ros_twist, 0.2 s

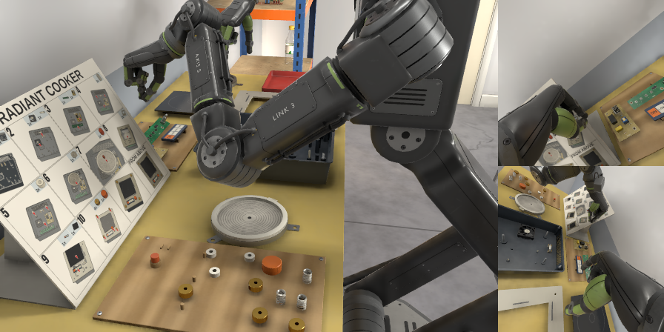R 391 -311 203, 1 1 -100, 51 86 1, 54, tips 15 -3 125, 15 90 126, 6 43 74, -10 40 67, -21 39 60. L 535 -10 178, 22 0 -97, -97 4 -22, 0, tips 13 -39 123, 19 -49 125, 6 -44 68, -10 -41 61, -21 -40 55. Base. Camera 130 866 506, 17 -86 -47, -98 -19 0

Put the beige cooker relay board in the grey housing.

right_twist: {linear: {x: 0.102, y: 0.137, z: -0.066}, angular: {x: -0.04, y: -0.01, z: 0.28}}
right_gripper: {position: 0.045}
right_thumb: {thumb_x: 0.000, thumb_y: 0.031, thumb_z: 0.001}
right_index: {index_x: 0.000, index_y: -0.007, index_z: 0.000}
right_middle: {middle_x: 0.000, middle_y: 0.000, middle_z: 0.000}
right_ring: {ring_x: 0.000, ring_y: 0.000, ring_z: 0.000}
right_little: {little_x: 0.000, little_y: 0.000, little_z: 0.000}
left_twist: {linear: {x: -0.080, y: 0.169, z: 0.021}, angular: {x: 0.06, y: 0.11, z: -0.49}}
left_gripper: {position: 0.000}
left_thumb: {thumb_x: 0.000, thumb_y: 0.000, thumb_z: 0.000}
left_index: {index_x: 0.000, index_y: 0.000, index_z: 0.000}
left_middle: {middle_x: 0.000, middle_y: 0.000, middle_z: 0.000}
left_ring: {ring_x: 0.000, ring_y: 0.000, ring_z: 0.000}
left_little: {little_x: 0.000, little_y: 0.000, little_z: 0.000}
cmd_vel: {linear: {x: 0.000, y: 0.000}, angular: {z: 0.00}}
